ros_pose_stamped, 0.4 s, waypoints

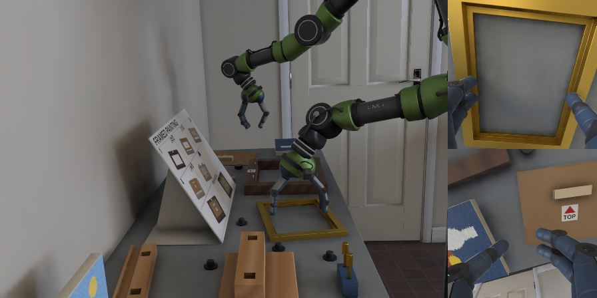R 602 -362 138, 0 0 -100, 100 0 0, 34, tips 0 -26 145, 12 25 147, -12 25 147. L 328 203 35, 0 0 -100, 92 40 0, 114, tips 0 66 146, 12 -65 146, -12 -65 146. Base. Camera 123 1278 476, 34 -91 -24, -94 -33 -6
right_pose: {position: {x: 0.6018, y: -0.3617, z: 0.1384}, orientation: {x: -0.707, y: -0.707, z: 0.001, w: 0.001}}
right_gripper: {position: 0.0338}
right_thumb: {thumb_x: 0.0000, thumb_y: -0.0257, thumb_z: 0.1454}
right_index: {index_x: 0.0115, index_y: 0.0252, index_z: 0.1469}
right_middle: {middle_x: -0.0115, middle_y: 0.0252, middle_z: 0.1469}
left_pose: {position: {x: 0.3281, y: 0.2030, z: 0.0350}, orientation: {x: 0.549, y: 0.836, z: 0.002, w: 0.000}}
left_gripper: {position: 0.1139}
left_thumb: {thumb_x: 0.0000, thumb_y: 0.0658, thumb_z: 0.1458}
left_index: {index_x: 0.0115, index_y: -0.0652, index_z: 0.1464}
left_middle: {middle_x: -0.0115, middle_y: -0.0652, middle_z: 0.1464}
base: {forward: 0.0000, left: 0.0000, turn_left: 0.000}

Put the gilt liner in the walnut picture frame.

right_pose: {position: {x: 0.6019, y: -0.3606, z: 0.1390}, orientation: {x: -0.707, y: -0.707, z: 0.001, w: 0.000}}
right_gripper: {position: 0.0339}
right_thumb: {thumb_x: 0.0000, thumb_y: -0.0263, thumb_z: 0.1451}
right_index: {index_x: 0.0115, index_y: 0.0252, index_z: 0.1461}
right_middle: {middle_x: -0.0115, middle_y: 0.0252, middle_z: 0.1461}
left_pose: {position: {x: 0.3283, y: 0.2024, z: 0.0227}, orientation: {x: 0.544, y: 0.839, z: 0.000, w: 0.001}}
left_gripper: {position: 0.1137}
left_thumb: {thumb_x: 0.0000, thumb_y: 0.0661, thumb_z: 0.1457}
left_index: {index_x: 0.0115, index_y: -0.0653, index_z: 0.1463}
left_middle: {middle_x: -0.0115, middle_y: -0.0653, middle_z: 0.1463}
base: {forward: 0.0004, left: -0.0003, turn_left: 0.000}
